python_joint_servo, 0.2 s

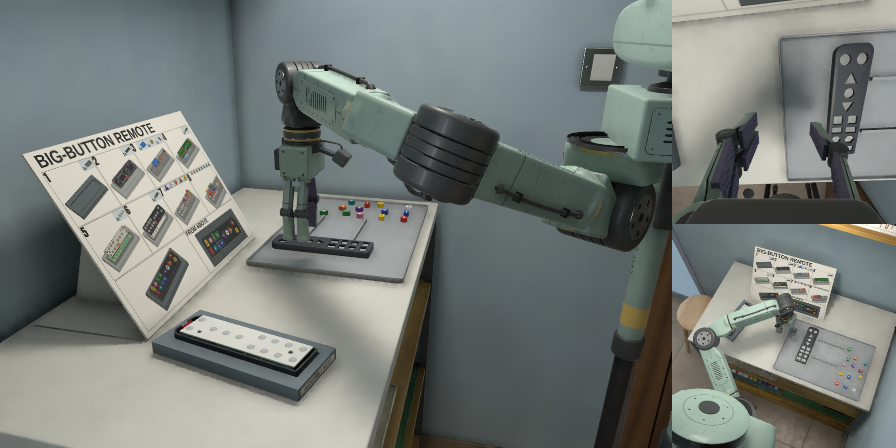R joints -52 109 80 101 -111 -97 -47, 705 -12 94, -1 1 -100, -9 -100 -1, 66. Torso joints 597. Camera 444 846 419, 22 -92 -34, -97 -23 0
arm.servo_j([-0.910, 1.906, 1.390, 1.764, -1.937, -1.688, -0.815])
arm.gripper.move(0.066)
torso.move(0.597)

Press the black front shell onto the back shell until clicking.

arm.servo_j([-0.789, 1.923, 1.412, 1.754, -1.952, -1.659, -0.947])
